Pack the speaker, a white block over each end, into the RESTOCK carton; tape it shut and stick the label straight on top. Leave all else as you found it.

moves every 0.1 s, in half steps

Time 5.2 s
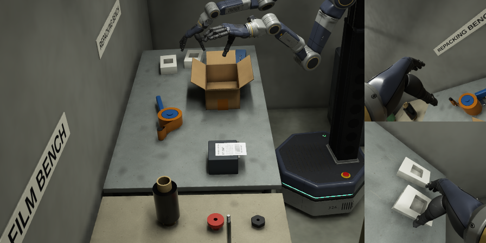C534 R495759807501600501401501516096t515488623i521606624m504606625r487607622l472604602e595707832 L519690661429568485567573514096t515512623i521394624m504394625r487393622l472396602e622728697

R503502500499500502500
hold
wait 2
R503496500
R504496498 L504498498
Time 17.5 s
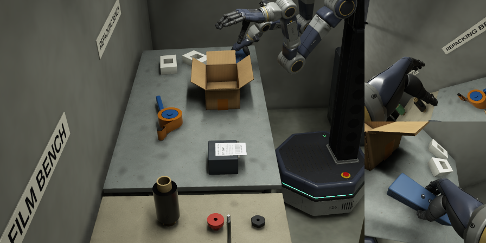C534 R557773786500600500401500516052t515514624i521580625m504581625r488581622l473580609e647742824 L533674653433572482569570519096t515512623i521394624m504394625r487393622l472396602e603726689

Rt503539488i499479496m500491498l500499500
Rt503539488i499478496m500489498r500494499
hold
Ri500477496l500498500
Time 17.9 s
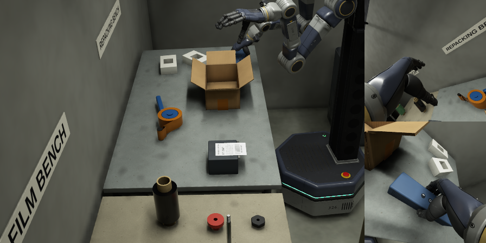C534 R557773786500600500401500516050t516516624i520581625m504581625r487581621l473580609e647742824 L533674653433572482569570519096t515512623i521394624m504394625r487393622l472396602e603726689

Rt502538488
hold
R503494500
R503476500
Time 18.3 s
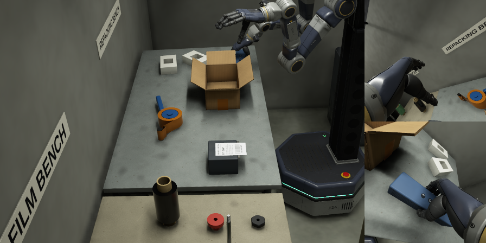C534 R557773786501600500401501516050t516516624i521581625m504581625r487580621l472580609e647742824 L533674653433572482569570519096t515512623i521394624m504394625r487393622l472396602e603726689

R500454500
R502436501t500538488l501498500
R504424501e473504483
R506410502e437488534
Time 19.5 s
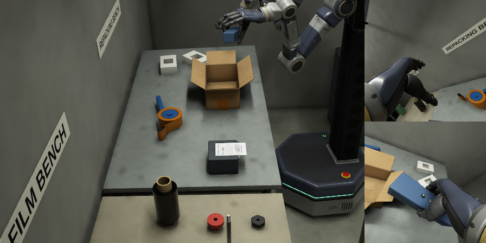C534 R547731784495596472405504531050t516516624i521580625m504581625r487580621l473580609e618735828 L533674653433572481569570519096t515512623i521394624m504394625r487393622l472396602e603726689

R457496502469520510500t499538488m501490498e513510489
R456496503469520510500e514510490
R455496505470520511500e514508490
R453494508469518512500e515510489
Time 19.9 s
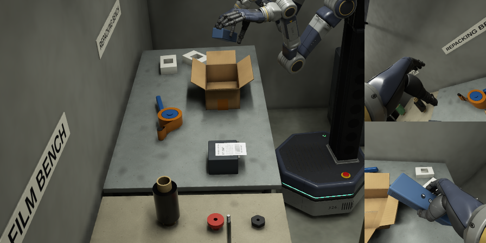C534 R536731784482586452410506543050t514516624i521580625m504581625r487581621l473580609e621737825 L533674653433572482569570519096t515512623i521394624m504394625r487393622l472396602e603726689

R453496511468518514500e515510489
R451496514470520515500
R451496517472520515500
R450496519471520516500
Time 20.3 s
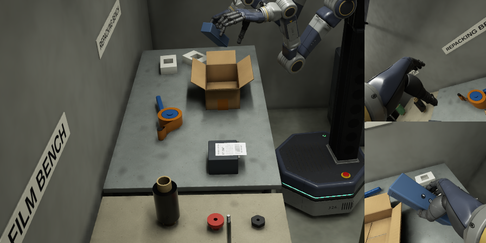C534 R524730786466570438416508554050t514516624i521580625m504581625r487581621l473580609e625739823 L533674653433572481569570519096t515512623i521394624m504394625r487393622l472396602e603726689

R449496523470520518500
R450498526472518519500
R450496529475518519500
R452498533475520521500
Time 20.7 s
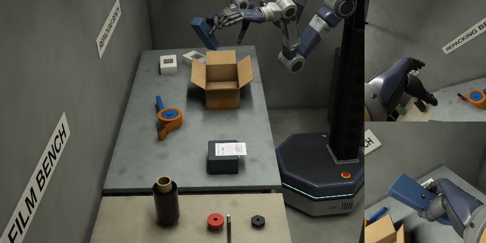C534 R511730792449551431423510564050t514515624i521580625m504581625r487581621l473581609e627740820 L533674653433572481569570519096t515512623i521394624m504394625r487393622l472396602e603726689

R453498535475520521500
R456498538475520521500
R457496540477520523500t503539488i500478496
R463504538478518524500
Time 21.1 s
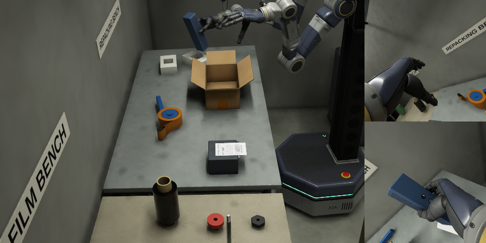C534 R500729800432528432432511572050t514516624i521580625m504581625r487581621l473581609e627741818 L533674653433572481569570519096t515512623i521394624m504394625r487393622l472396602e603726689

R470510532481516523500
R480526525487512515500
R490536517
R497528508499502502500
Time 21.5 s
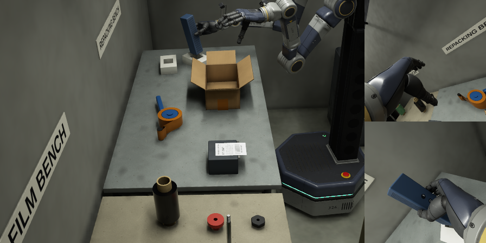C534 R496735805426516435436511576050t514516624i521580625m504581625r487581621l473581609e628741818 L533674653433572481569570519096t515512623i521394624m504394625r487393622l472396602e603726689

hold
hold
hold
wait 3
R501494498t504539488l500497500
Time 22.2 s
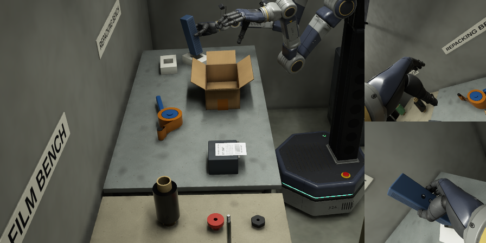C534 R496736805426516435436511576050t514516624i521580625m504581625r487581621l473581609e628741818 L533674653433572481569570519096t515512623i521394624m504394625r487393622l472396602e603726689

hold
hold
Rl500496500
hold
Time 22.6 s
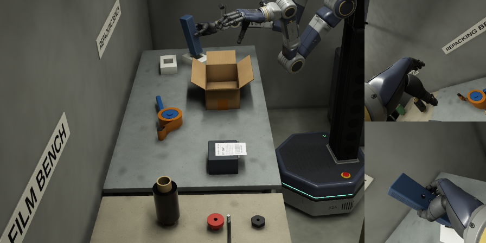C534 R495736805426516435436511576050t515515624i521580625m504581625r487581621l472580609e627741817 L533674653433572481569570519096t515512623i521394624m504394625r487393622l472396602e603726689

R504500501497500500500
R506504502496498499500
R506508502496496499500e501496520
R505508503e499496519
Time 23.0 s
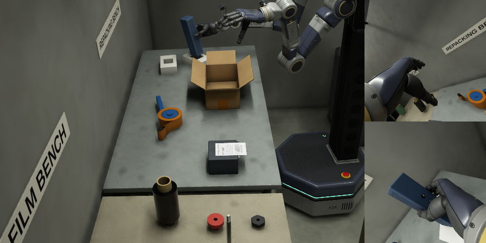C534 R496737805427515434435513575050t515515624i521580625m504581625r487580621l472580609e628741819 L533674653433572482569570519096t515512623i521394624m504394625r487393622l472396602e603726689

R503508502
R503508500
R503508500
R498504499
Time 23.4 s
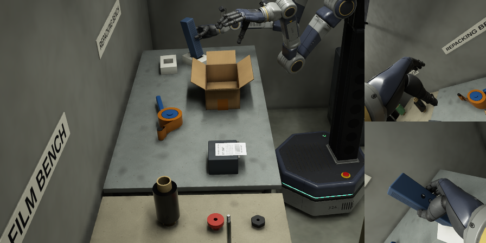C534 R496740805427515433435513575050t515515624i521580625m504581625r487580621l472580609e628741820 L533674653433572481569570519096t515512623i521394624m504394625r487393622l472396602e603726689

R493498500
R492496501
R500498500499500504500
R510500500499500509500
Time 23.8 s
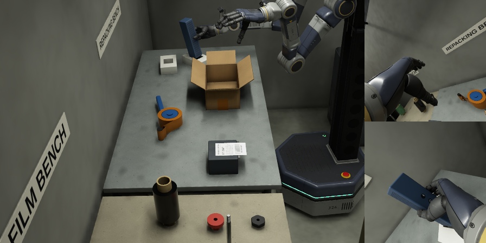C534 R495740805427513433434512575050t515515624i521580625m504581625r487580621l472580609e627740821 L533674653433572481569570519096t515512623i521394624m504394625r487393622l472396602e603726689

R514502500500500510500
R514500500502500511500
R513500499500500510500r501495500l501496501
R513502502499500512500
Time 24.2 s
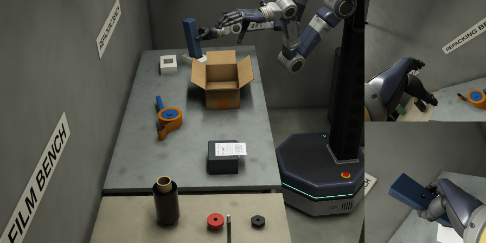C534 R497741805426507433434507575050t515515624i521580625m504581625r487581622l473580609e630740824 L533674653433572481569570519096t515512623i521394624m504394625r487393622l472396602e603726689

R513504499500500510500
R513504499500500510500l501498500
R513502499500500510500
R513504502500500510500
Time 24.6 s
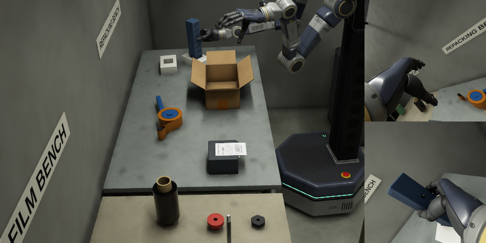C534 R499742805425502434434502575050t515516624i521580625m504581625r488581622l473580609e631738829 L533674653433572481569570519096t515512623i521394624m504394625r487393622l472396602e603726689

R513506499501500508500
R508506499501500506500
R506506499
R503508500
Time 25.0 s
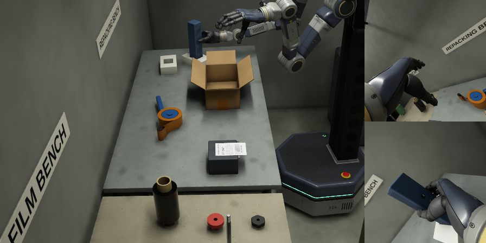C534 R500745805425499434434499575050t515515624i521580625m504581625r488581622l473580609e632738831 L533674653433572481569570519096t515512623i521394624m504394625r487393622l472396602e603726689

R503506500
R504508498
R503508500
R503506500
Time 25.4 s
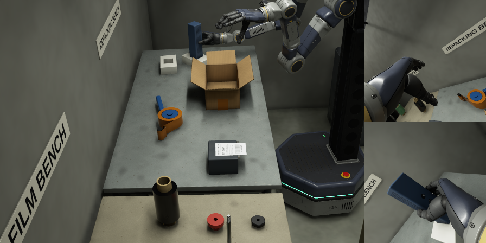C534 R501747805425500434434499575050t515515624i521580625m504581625r488581622l473580609e631737832 L533674653433572481569570519096t515512623i521394624m504394625r487393622l472396602e603726689

R503504500
R503504500
R502502501e493494510
hold
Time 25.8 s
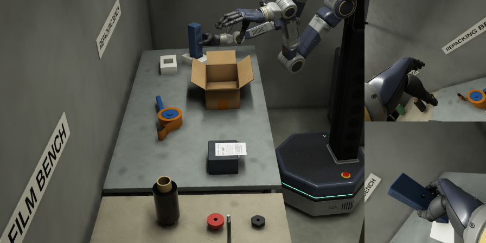C534 R500748805425499434434499575050t515515624i521580625m504581625r488581622l473580609e631737833 L533674653433572481569570519096t515512623i521394624m504394625r487393622l472396602e603726689

hold
hold
R503490500500498500500
R506480499501494498500
R514480498500482500500
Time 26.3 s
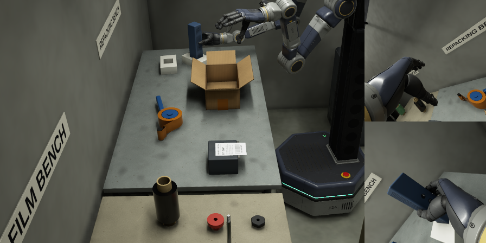C534 R501747805426500433433499574050t515515624i521580625m504581625r488581622l473580609e631736834 L533674653433572481569570519096t515512623i521394624m504394625r487393622l472396602e603726689

R524490497500470500500
R527506500501466498500
R522512496502470497500
R506502485511482491500
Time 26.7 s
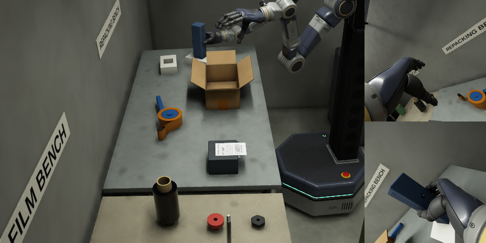C534 R506747804442501419419500558050t515515624i521580625m504581625r488581622l473580609e625722852 L533674653433572481569570519096t515512623i521394624m504394625r487393622l472396602e603726689

R488488472522494486500
R479482463528498481500
R477484459531500478500
R476486458532500479500
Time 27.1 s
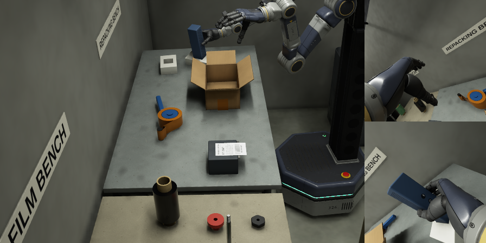C534 R502746797448525419416500554050t515515624i521580625m504581625r488581622l473580609e622721852 L533674653433572481569570519096t515512623i521394624m504394625r487393622l472396602e603726689

R477490459532500479500
R476494461532500479500
R476498461531500478500e444492472
R476502461531500478500e433476480
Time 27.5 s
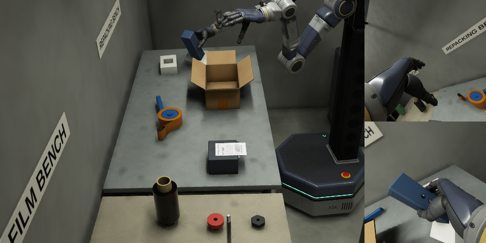C534 R496747789454552428416501554050t515515624i521580625m504581625r488581622l473580609e614724844 L533674653433572481569570519096t515512623i521394624m504394625r487393622l472396602e603726689

R475504463532500479500e427466478
R475508463531500480500e425460474
R477512464529500479500e426456470
R484514471531502478500e430456468
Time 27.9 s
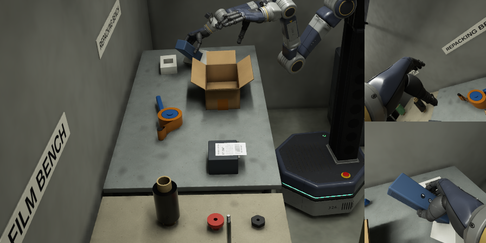C534 R491750781465574443416502554050t515515624i521580625m504581625r488581622l473580609e598716839 L533674653433572481569570519096t515512623i521394624m504394625r487393622l472396602e603726689

R491518481532502479500l499497500e440458467
R501522498531500480500
R509524511529500479500
R517526522531500478500
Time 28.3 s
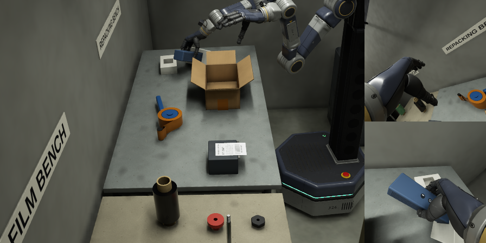C534 R491756780478590463417502555050t515515624i521580625m504581625r488581622l473580609e588708833 L533674653433572481569570519096t515512623i521394624m504394625r487393622l472396602e603726689

R521528525531500478500
R522530528529500479500
R519530525528500481500
R515526520524500483500
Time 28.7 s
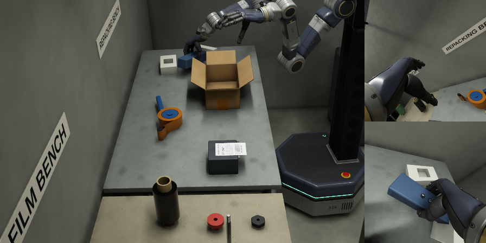C534 R495763786491598482417503556050t515515624i521580625m504581625r488580622l473580609e584705828 L533674653433572481569570519096t515512623i521394624m504394625r487393622l472396602e603726689

R512520514523500485500
R511504513524500483500
R511486513528500481500l500496500e470468459
R512472514532500479500e471462455
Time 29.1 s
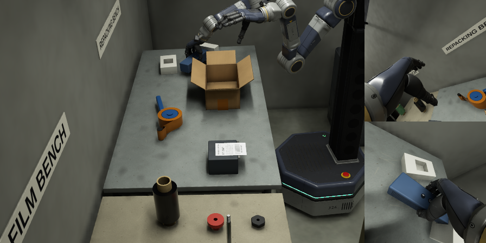C534 R497766790504600501417503556050t516515624i521580625m504581625r488580622l473580609e580701821 L533674653433572481569570519096t515512623i521394624m504394625r487393622l472396602e603726689

R516468516532500479500e475466455
R518468520531500478500
R517466522529500479500
R512454514518498488500
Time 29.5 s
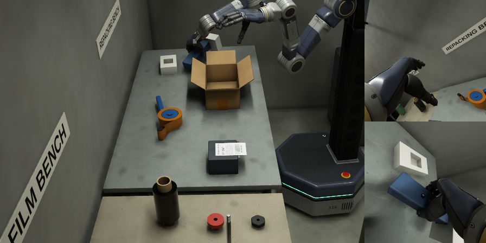C534 R501759796522594527418503557050t517515624i521580625m504580625r488580622l473579609e575695813 L533674653433572481569570519096t515512623i521394624m504394625r487393622l472396602e603726689

R507440505t500539488r500495499l501496500
R502424501501500498500
R502416501
R503416500
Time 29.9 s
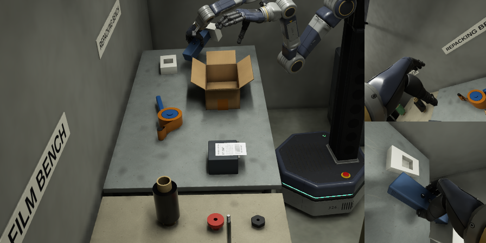C534 R502745796524592530418503557050t517515624i521580625m504580625r488580622l473578609e574689815 L533674653433572481569570519096t515512623i521394624m504394625r487393622l472396602e603726689

R503426500e492464504
R503454500t499539488e496472502
hold
hold
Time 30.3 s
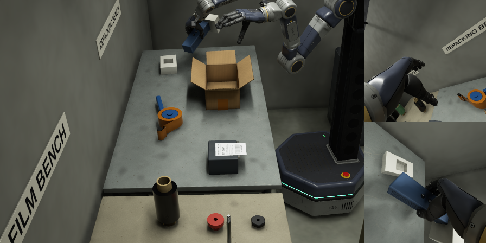C534 R502735796524593530418503556050t517515624i521580625m504580625r488580622l473578609e573684817 L533674653433572482569570519096t515512623i521394624m504394625r487393622l472396602e603726689

R502498501
hold
Rt498539488 B501500500
B508498502
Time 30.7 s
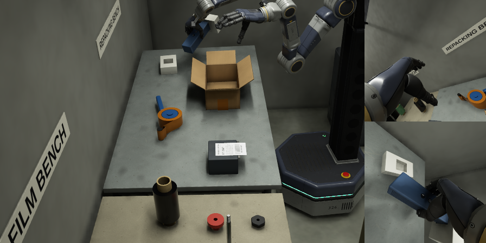C534 R502735796524592530418503557050t517515624i521580625m504580625r488580622l473578609e573684817 L533674653433572482569570519096t515512623i521394624m504394625r487393622l472396602e603726689

B519494506
B529491508
B531491509
B525493507
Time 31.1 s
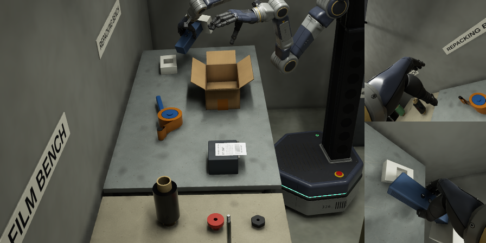C534 R489736795523592530417503555050t516515624i521580625m504580625r488580622l473578609e561684816 L523674653433572480569570520096t515512623i521394624m504394625r487393622l472396602e593726690

L507496500500500500500 B513497503
hold
hold
Rt497539488 L514496498
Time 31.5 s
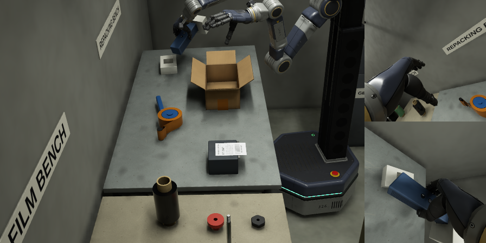C534 R487735795523593530416503554050t516515624i521580625m504580625r488580622l473578609e557684818 L522674652433572480569570521096t515512623i521394624m504394625r487393622l472396602e590726690

hold
hold
hold
hold
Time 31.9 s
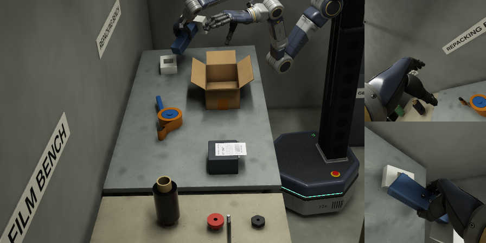C534 R486736795523592530416503554050t515515624i521580625m504580625r488580622l473579609e557684817 L521675652434572480569569521096t515512623i521394624m504394625r487393622l472396602e590726690

hold
hold
R503496500
R500506500e499508494 L500510500e500510500
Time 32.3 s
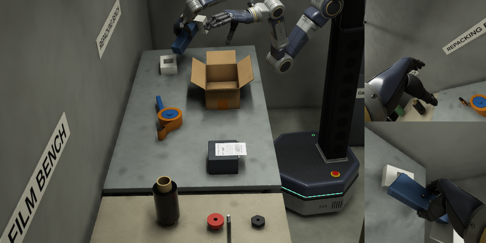C534 R487735795523593530416503554050t515515624i521580625m504580625r488580622l473579609e557684817 L522674652433572480569570521096t515512623i521394624m504394625r487393622l472396602e590726690

R503522500e499524494 L500526500e500526500
R503536500e499538494 L502538501e502540501
R503544500e499544494 L504544501e505546503
R503544500e499544494 L504546501e505546503
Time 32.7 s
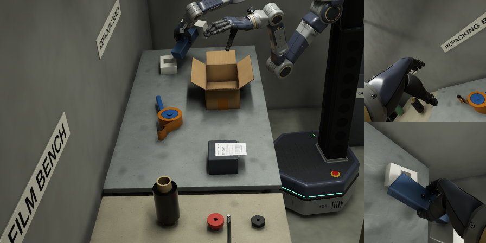C534 R486744795523592530416503554050t515515624i521580625m504580625r488580622l473579609e557692817 L521682652434572480569569521096t515512623i521394624m504394625r487393622l472396602e591734690

R503536502e498540496 L504538501e499540502
R502520501e498530496 L503524500e491528499
Le492512497
hold
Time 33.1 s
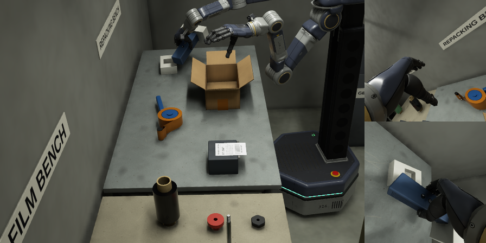C534 R486750795523592530416503554050t515515624i521580625m504580625r488580622l473579609e557698817 L521688652434572480569569521096t515512623i521394624m504394625r487393622l472396602e590740690

L504498501
hold
hold
R503476502
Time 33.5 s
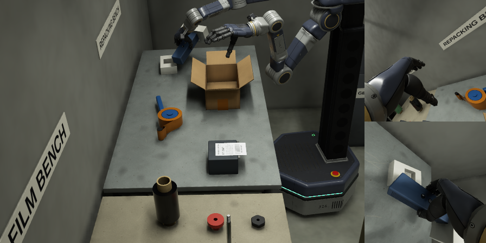C534 R486749795523592530416503554050t515515624i521580625m504580625r488580622l473579609e557698817 L521688652434572480569569521096t515512623i521394624m504394625r487393622l472396602e590740690

R502454504500498500500
R499450509504490498500
R496462512507478493500
R492476519511472491500
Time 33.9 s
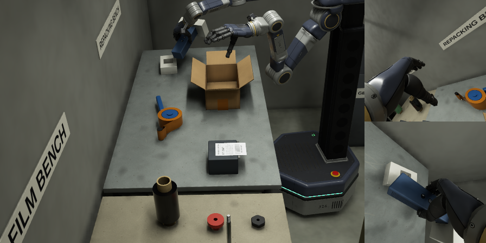C534 R486741797523591535412504547050t515515624i521580625m504580625r488580622l473579609e557694819 L521688652434572480569569521096t515512623i521394624m504394625r487393622l472396602e590740690

R489486522513468492500
R488492524513466492500
R488494524513466495500e504492522
R487494522513466495500e503492520
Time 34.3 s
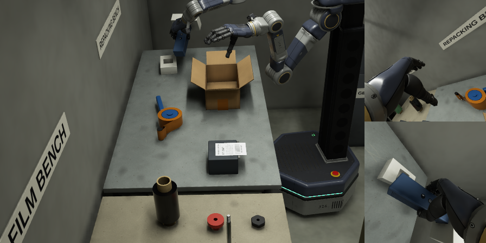C534 R482739802517586549403505525050t515515624i521580625m504580625r488580622l473579609e558693824 L521688652434572480569569521096t515512623i521394624m504394625r487393622l472396602e590740690

R486492520513466495500e507492522
R485492518515466496500
R482492519516466499500
R481492516516466499500
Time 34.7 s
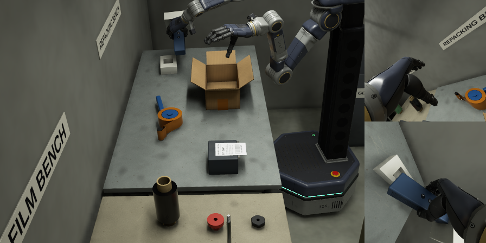C534 R477738807505579561400507500050t515515624i521580625m504580625r488580622l473579609e559692829 L521688652434572480569569521096t515512623i521394624m504394625r487393622l472396602e590740690

R482494514516468499500
R482494512514466500500
R480492511516466502500
R481492509515466503500
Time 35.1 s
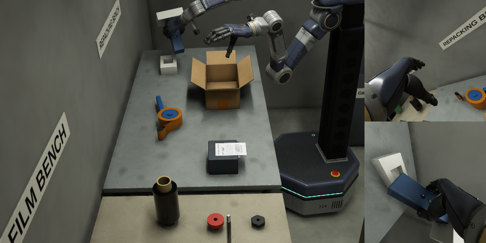C534 R472738810489571569404509475050t515515624i521580625m504580625r488580622l473579609e561692834 L521688653434572480569569521096t515512623i521394624m504394625r487393622l472396602e590740690

R481492506515466503500e509492521
R481494506514466505500
R480492503514466505500
R483494500515468506500m500489497r501495500l499496501
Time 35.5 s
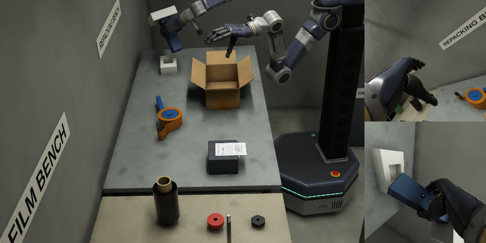C534 R467737812471564571411510455050t515515624i521580625m504580625r488580622l473579609e564691839 L521688653434572480569570521096t515512623i521394624m504394625r487393622l472396602e590740690

R482494497514468508500
R483494496511466508500
R485492494513466509500l501497500
R487492491513466509500e512494518
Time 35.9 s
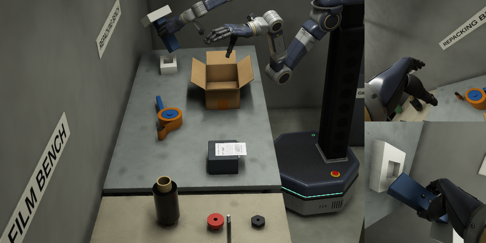C534 R461736811448553567427512433050t515515624i521580625m504580625r488580622l473579609e566692844 L521688653434572480569569521096t515512623i521394624m504394625r487393622l472396602e590740690

R488494489512466511500e508494513
R492494487511466513500
R493494485509466511500
R496496485509466511500
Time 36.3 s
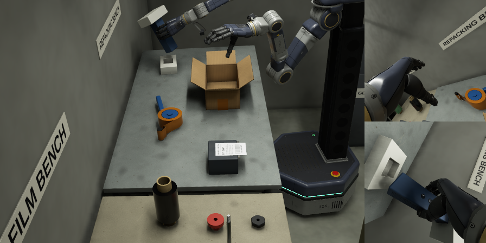C534 R458735807428543554445513417050t515515624i521580625m504580625r488580622l473579609e569691848 L521688653434572480569569521096t515512623i521394624m504394625r487393622l472396602e591740690

R497492483508466513500
R499494480508466513500
R502494480507468515500
R506494477507466515500
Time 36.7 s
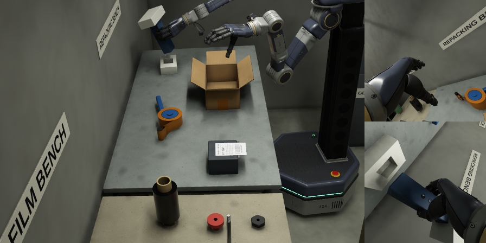C534 R456734804414534539464514408050t515515624i521580625m504580625r488580622l473579609e571692851 L521688653434572480569569521096t515512623i521394624m504394625r487393622l472396602e591740690

R511494478505466513500
R511492478504466515500
R513496478504468515500
R515502482502470514500
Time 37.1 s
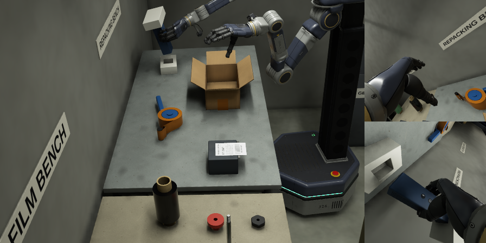C534 R457733797403521514489515402050t515515624i521580625m504580625r488580622l473579609e573692853 L521688653434572480569569521096t515512623i521394624m504394625r487393622l472396602e591740690

R515512486501472513500
R513528489501482508500
R509536491500492503500
R505524493499498502500
